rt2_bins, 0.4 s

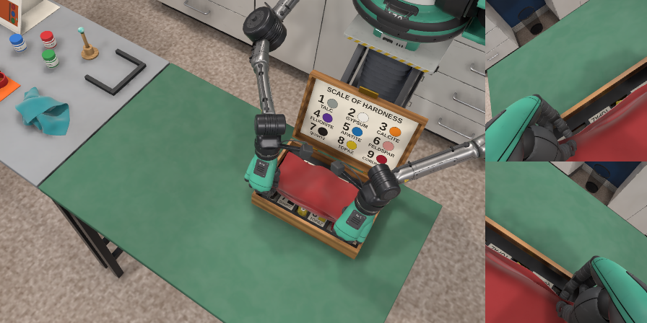R 576 -61 61, -35 10 -93, 94 8 -34, 0, tips 15 38 123, 17 53 124, 7 45 63, -10 43 56, -22 42 51. L 572 141 61, -34 -13 -93, -94 1 34, 0, tips 16 -37 123, 17 -52 123, 7 -45 63, -10 -43 56, -22 -42 51. Base. Camera 1119 209 1122, -45 -31 -84, -56 83 0

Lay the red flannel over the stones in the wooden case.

0 128 128 130 128 128 128 255 128 125 129 128 131 129 128 128 129 128 128 129 128 128 128 127 128 130 128 128 128 253 128 130 129 127 125 129 128 128 128 128 128 128 128 128 128 128 128 128
